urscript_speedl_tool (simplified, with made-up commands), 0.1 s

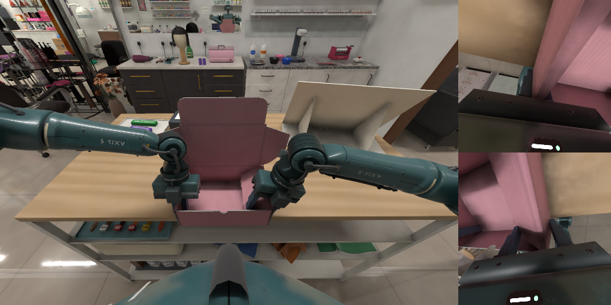R 87 407 239, -29 96 1, 96 29 0, 58. L -134 438 232, 0 95 -31, 100 0 1, 10. Base. Head 0 41. Camera 1297, 0 66 75, 100 0 0

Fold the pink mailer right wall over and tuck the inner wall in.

right: speedl(in_tool([-0.003, 0.040, 0.024, -0.68, 0.02, 0.03]), a=5)
right: rq_move(133)
left: speedl(in_tool([0.000, 0.000, 0.000, 0.00, 0.00, 0.00]), a=5)
left: rq_move(238)
set_base([0.000, 0.000, 0.00])
set_head([0.00, 0.00])
